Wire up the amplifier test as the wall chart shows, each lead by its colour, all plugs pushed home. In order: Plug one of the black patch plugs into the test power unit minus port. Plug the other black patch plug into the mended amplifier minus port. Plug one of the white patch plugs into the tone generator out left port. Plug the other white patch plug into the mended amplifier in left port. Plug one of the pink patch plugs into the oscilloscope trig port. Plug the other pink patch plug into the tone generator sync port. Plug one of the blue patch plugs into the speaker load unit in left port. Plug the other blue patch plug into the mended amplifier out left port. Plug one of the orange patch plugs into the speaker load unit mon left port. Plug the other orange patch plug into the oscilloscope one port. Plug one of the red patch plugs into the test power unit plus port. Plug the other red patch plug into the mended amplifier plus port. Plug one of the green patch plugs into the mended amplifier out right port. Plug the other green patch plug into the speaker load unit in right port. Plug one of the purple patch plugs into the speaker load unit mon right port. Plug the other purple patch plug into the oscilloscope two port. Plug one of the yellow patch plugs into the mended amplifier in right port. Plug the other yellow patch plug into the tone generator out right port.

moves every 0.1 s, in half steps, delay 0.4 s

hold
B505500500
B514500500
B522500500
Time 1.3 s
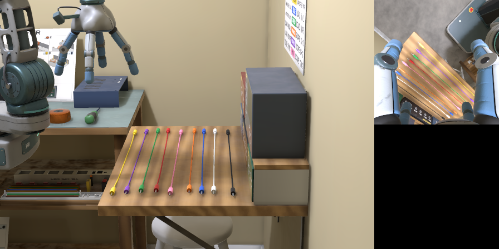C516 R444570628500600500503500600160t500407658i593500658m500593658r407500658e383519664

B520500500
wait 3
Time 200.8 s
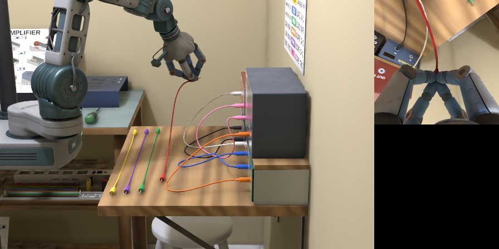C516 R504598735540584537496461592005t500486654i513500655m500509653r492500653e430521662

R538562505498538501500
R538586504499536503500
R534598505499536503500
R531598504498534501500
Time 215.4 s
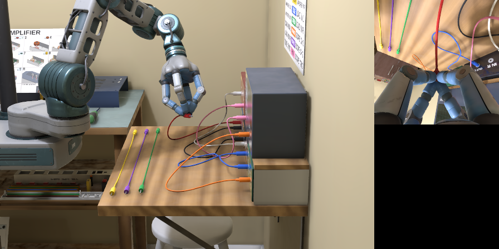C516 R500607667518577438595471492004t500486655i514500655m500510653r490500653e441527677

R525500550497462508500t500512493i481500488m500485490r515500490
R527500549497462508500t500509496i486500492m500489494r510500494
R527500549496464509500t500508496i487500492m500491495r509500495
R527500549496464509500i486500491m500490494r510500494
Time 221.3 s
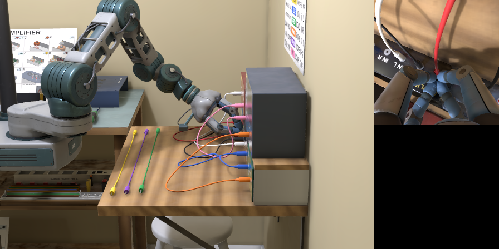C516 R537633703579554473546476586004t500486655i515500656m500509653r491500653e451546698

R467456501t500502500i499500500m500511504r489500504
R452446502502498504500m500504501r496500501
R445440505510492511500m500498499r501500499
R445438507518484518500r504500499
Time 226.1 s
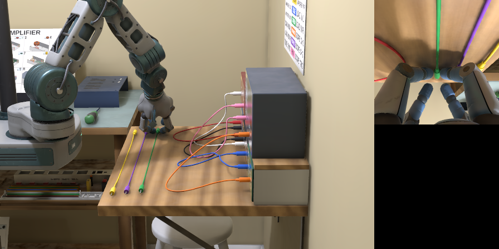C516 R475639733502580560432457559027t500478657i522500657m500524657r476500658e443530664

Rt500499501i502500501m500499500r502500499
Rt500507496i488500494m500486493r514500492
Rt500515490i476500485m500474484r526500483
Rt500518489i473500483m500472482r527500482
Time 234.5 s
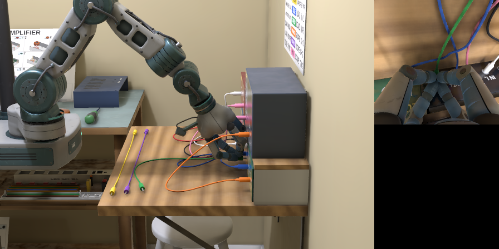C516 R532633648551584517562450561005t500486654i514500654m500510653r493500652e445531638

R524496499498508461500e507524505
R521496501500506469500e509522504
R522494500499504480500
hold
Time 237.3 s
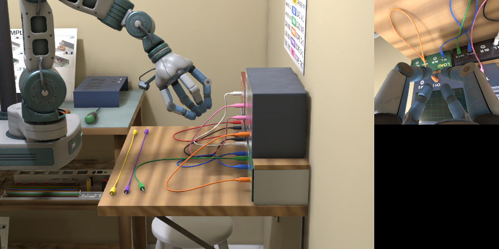C516 R505599638555579474581456538029t500476658i524500658m500524657r476500658e407518642

R448512472498540501500
R448520472499542503500
R447530470501542502500
R445550470500540500500
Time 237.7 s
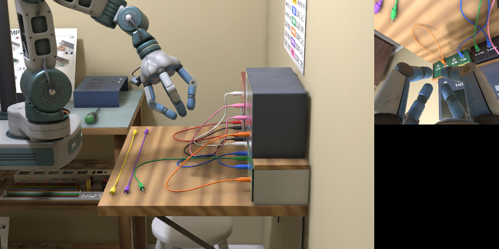C516 R494598631545580460589457514029t500476658i524500658m500524657r476500658e404519640

R439572468498538501500e518502522
R443582470498536501500e524508530
R446584473501532502500e530514530
R468574485503522501500e530514521
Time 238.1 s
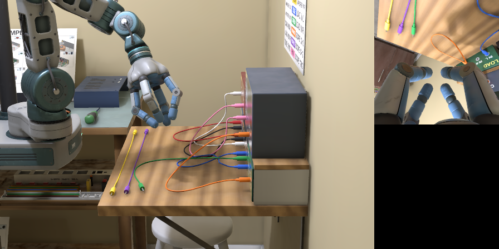C516 R482603625531580449589457487029t500476658i524500658m500524657r476500658e406519641

R482558491503514501500e526516516
R490532494
R496514497
hold
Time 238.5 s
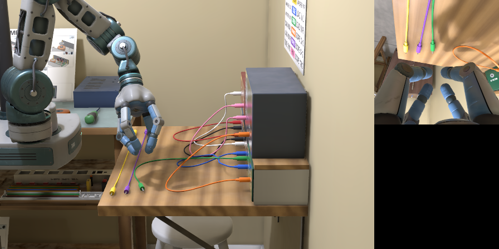C516 R471620619517580442584457466029t500476658i524500658m500524657r476500658e411520646

R500500500500500500500
hold
hold
R503522492500498500500
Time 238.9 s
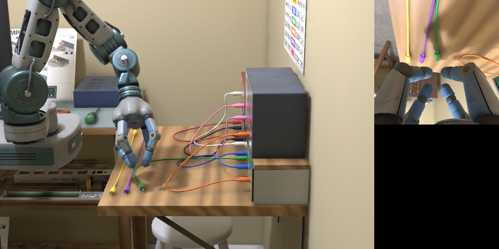C516 R469626618515580442582458462029t500476658i524500658m500524657r476500658e415522648

R505544484
R504550487500498500500
R504542494
R501530497
R500522500
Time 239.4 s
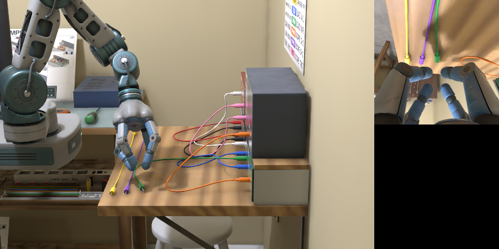C516 R469629617515580442582457463029t500476658i524500658m500524657r476500658e416523649

R499516503
R501512502
R500512500
R500512500
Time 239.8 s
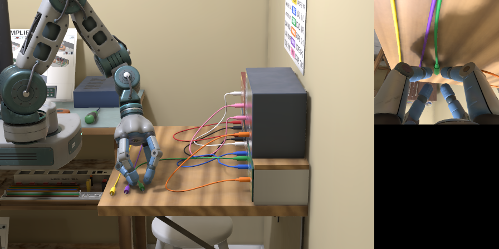C516 R470637615515580442583457463029t500476658i524500658m500524657r476500658e423526651

Rt500503501i497500501m500495500r505500500
R502510499
Rm500495500r505500500
Rt500498501i502500501m500499500r501500500
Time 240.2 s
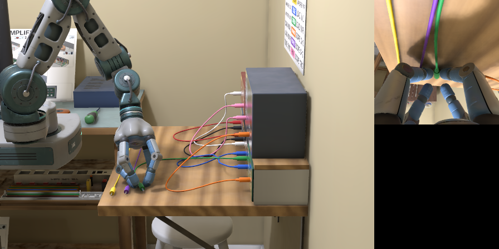C516 R470639616515580442583457463026t500479656i521500656m500524657r476500658e425527651

Rt500507497i488500494m500486493r514500493
Rt500516491i475500485m500474484r527500484
Rt500519488i470500480m500469479r531500479
Rt500519489i471500481m500477484r523500484
Rt500521487i468500477m500475481r525500481
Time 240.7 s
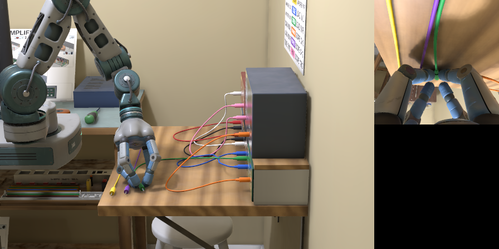C516 R470639616515580442583457463018t500482657i518500656m500519658r481500658e425527652

Ri469500477m500474480r526500480
hold
hold
hold
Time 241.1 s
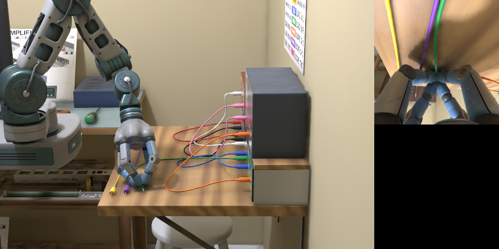C516 R470640616515580442583457463004t500486654i513500654m500509652r491500652e426528652

hold
R501498497
R501490497
R501478497t500518490i471500480m500476483r523500483
R500472500t500513493i478500487m500483489r516500489
R500468500t500507497i486500493m500491495r509500495
R500464500i487500493m500492496r508500496
R500468500t500507497
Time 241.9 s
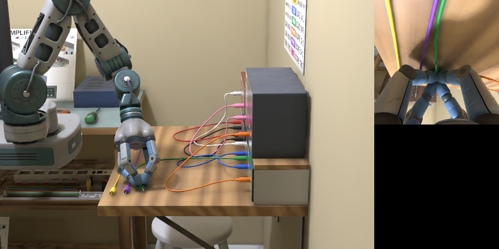C516 R470639616515580442583458463003t500487654i513500654m500509652r492500652e425527651

R500480500
R502490499
hold
R500500500
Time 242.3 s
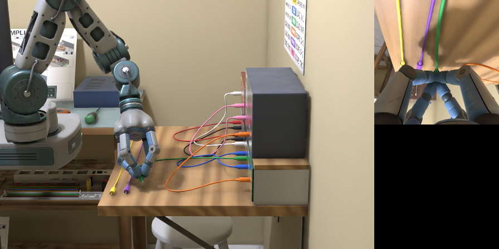C516 R470633616515580442583457463005t500486655i513500655m500510653r491500653e420524649

hold
hold
R503472501
R507442501500498500500
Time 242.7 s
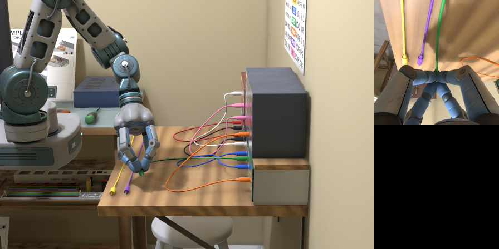C516 R470629616515580442583457463005t500486655i513500655m500510653r490500653e418523648

R517422503502486499500t500509495i485500491m500489493r511500493
R529418504502474499500t500511494i482500489m500485491r514500491
R540412505502468499500t500514492i478500486m500482488r518500488
R547414505504464498500t500516490i474500482m500479485r521500485
R550430506504462500500t500518488i471500479m500476482r524500482
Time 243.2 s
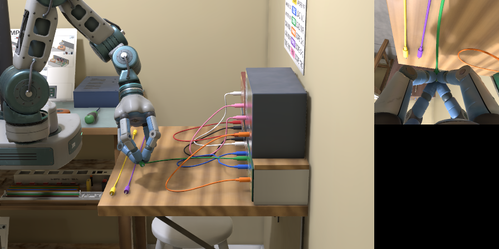C516 R471622616517580443583457465005t500486655i513500655m500510653r490500653e414521647

R550452506504462500500t500521486i468500476m500473479r527500479
R548470507504462498500
R543482505504462498500
R540490505504462500500
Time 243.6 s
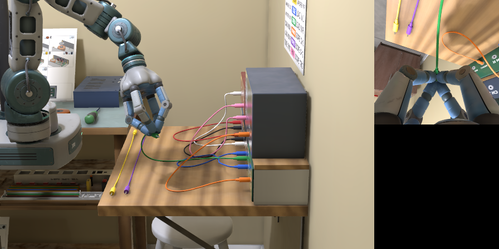C516 R480604617531582451589457485004t500486655i513500655m500509653r491500653e402518641

R543496505504462500500
R543502505504460500500
R543504505504460500500
R540510505504462500500
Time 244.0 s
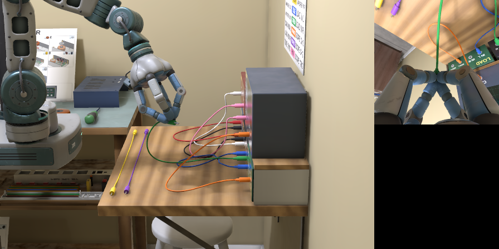C516 R490598619542583463590458509004t500486655i513500655m500509653r492500652e398518639

R540520505506462499500
R546542506505464502500
R552566505505464502500
R551588508505466502500e576530473
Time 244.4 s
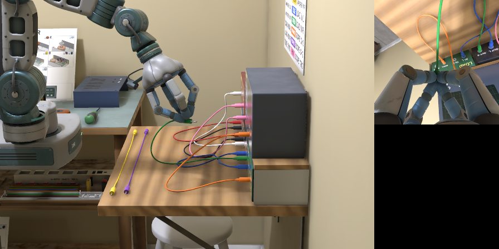C516 R499598620550584479585458533004t500486655i513500655m500509653r492500652e399518638

R540598505505470502500
R533596504503472501500
R538586504503476501500
R538566504503482501500
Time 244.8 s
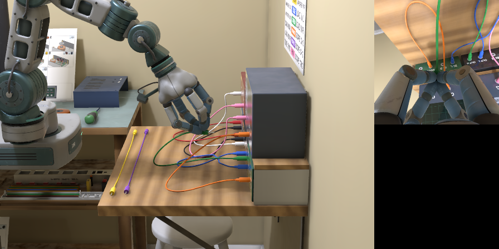C516 R510608622552585495574458553004t500486655i513500655m500509653r492500652e410520635

R535546503
R534532501500496500500
R534522501t500519488i471500479m500476482r524500482
R524512499t500514493i478500486m500483489r517500489
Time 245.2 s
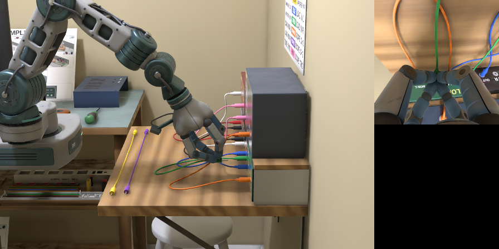C516 R518627622550586507563458565004t500486655i513500655m500509653r492500652e425528629

R512506501t500508496i486500492m500490495r509500495
Ri487500493m500492496r508500496
Rt500508496m500491495r509500495
hold
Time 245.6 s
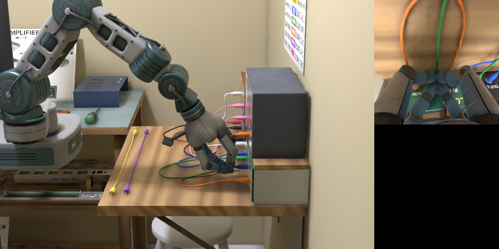C516 R525633623550586509561457567004t500486655i513500655m500509653r492500653e435533627

hold
hold
R506500499500502500500
R515500499
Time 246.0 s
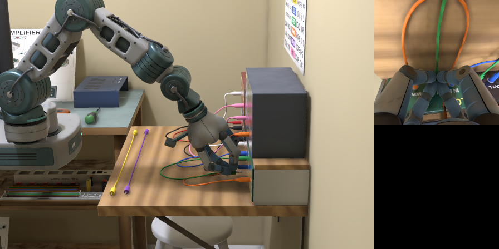C516 R526633623550586509561457567005t500486655i513500655m500510653r491500653e436534627

R516500501500502500500
R513500500
R510498497
R508500498
R509500500
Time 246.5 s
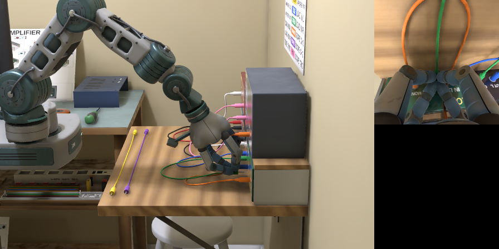C516 R528633623550586509562457566005t500486655i513500655m500510653r491500653e437535627

R510500502
R509500500
R512498501t500511495i482500490m500486492r514500492
Rt500513493i478500487m500483489r517500489
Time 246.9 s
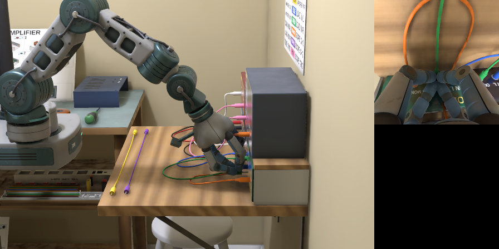C516 R530633622550586508562457566005t500486655i513500655m500510653r491500653e439535627

Rt500516491i475500484m500479486r521500486
Rt500519489i471500480m500476483r524500483
Rt500521486i468500476m500473479r527500479
Rt500522486i467500475m500472478r528500478
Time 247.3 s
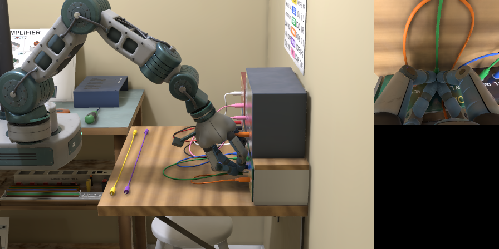C516 R531633622550586508562458566005t500486655i513500655m500510653r491500653e440536627

hold
Rm500472478
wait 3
R502500499
R496500500
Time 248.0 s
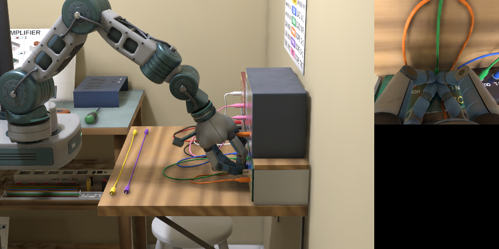C516 R531634623550586508562458566003t500487655i512500655m500509653r492500653e441536627

R497500504
R499500507t500520488i470500478m500474481r525500481
R503500505t500515492i478500485m500481488r518500488
R503500501t500509496i485500492m500489494r510500494
R503500496t500508496i487500493m500490495r509500495
R503500492t500509496i486500492r510500494
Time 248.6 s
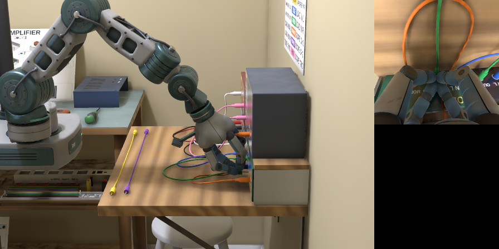C516 R530634623550586508562457566003t500487655i512500655m500509653r492500653e440535628

R502500490t500510494i483500490m500487492r513500492
R502500490t500513493i479500487m500483489r516500489
Rt500512493i481500488m500484490r515500490
R501500497t500509496i485500492m500489494r511500494
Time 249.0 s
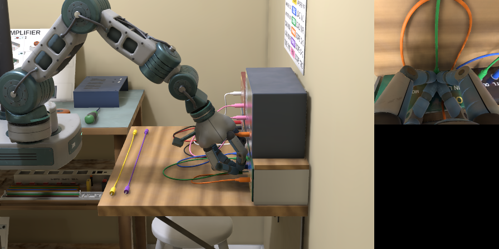C516 R531634623550586508562457566004t500486655i513500655m500510654r491500654e440536628

R501500502t500510495i483500490m500487493r512500493
R503500505t500509495i485500491m500489494r511500494
R504498504i484500491
R508498503
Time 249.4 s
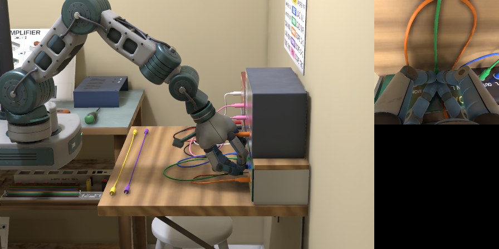C516 R531634622550586508562457566004t500487655i513500656m500510654r491500653e440536627

hold
Rt500511494i482500490m500486492r513500492
Rt500514493i479500487m500483489r517500489
Rt500516491i475500484m500479486r521500486
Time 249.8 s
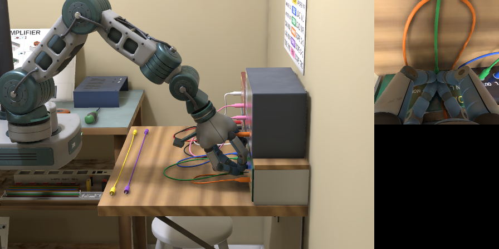C516 R531634622551586508562457566004t500486656i513500656m500510654r491500654e441536627

Rt500519489i472500480m500476483r524500483
R504498500t500522485i467500475m500471478r528500478
R510496502500500496500t500523484i465500473m500470476r529500476
R514494502500502487500t500523485r529500477
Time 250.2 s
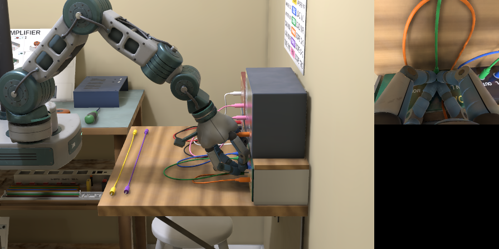C516 R532633622550586508562457566004t500486656i513500656m500510654r491500654e441536627

R514494502500502473500
R512496501498502465500m500471477
R516494501498504461500
R521494501499504458500e488516495
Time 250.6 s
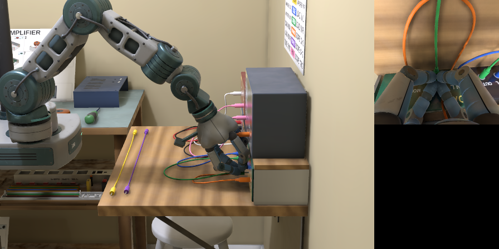C516 R532633622551586508562457566003t500486656i513500656m500509654r492500653e441536627

R527494500499504458500e495528494
R530494501499502467500e504524496
R523496502499502480500
R523496502
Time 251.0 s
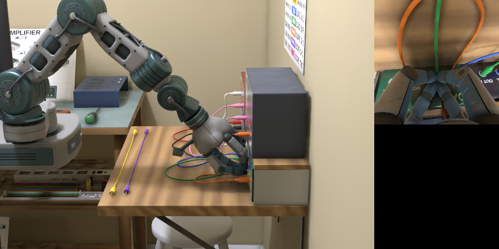C516 R533633622567574506554446565003t500487656i513500656m500509654r492500653e438536627

hold
hold
R515498499t500520487i468500477m500474481r526500481
R506500499t500509494i483500488m500489492r511500492
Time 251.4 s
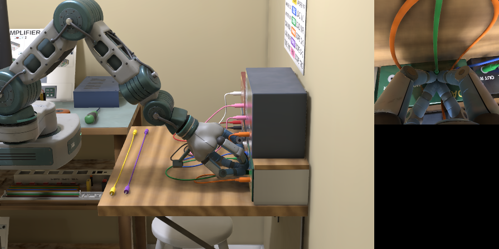C516 R534633622579561505544437564003t500486656i514500656m500509653r492500653e436539626

R504500498t500495501i502500499m500508502r492500502
R500500500t500490502i510500501m500515504r485500504
R498500501t500489502i511500502
R498500501t500489502i512500502m500513504r487500504
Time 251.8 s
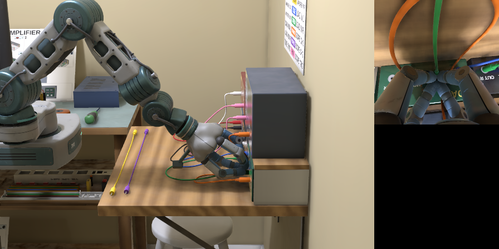C516 R534633622580560504544437564003t500486656i514500656m500509654r492500653e436539626

R494488501t500496501i509500502m500512504r488500504
R483472502t500500501i502500501m500512504r488500504
R467452501500500500500t500501499i499500499m500506502r494500502
R453438501500500504500t500504498i492500497m500494498r506500498
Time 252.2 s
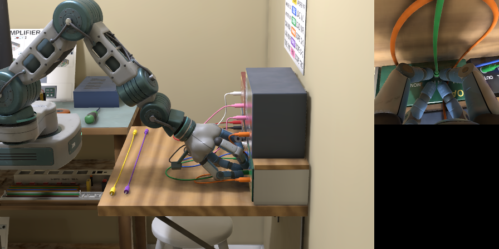C516 R533633622581558504543436564020t500477657i522500657m500516655r484500655e435539626

R450420503496502515500t500501500i497500500m500498500r502500500
R452406502492504529500m500499500r501500500
R449402501491506536500
R445408496491510536500
